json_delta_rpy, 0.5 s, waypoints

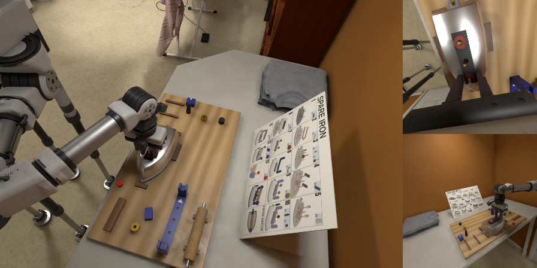R 565 -11 94, 0 1 -100, 100 0 0, 31. Base. Camera 786 -374 752, -10 59 -80, 96 27 7

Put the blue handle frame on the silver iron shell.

{"arm": {"position": {"x": 15.1, "y": -17.8, "z": 39.3}, "rotation": {"roll": 0.0, "pitch": -0.1, "yaw": 0.0}, "grip": 0.38}}
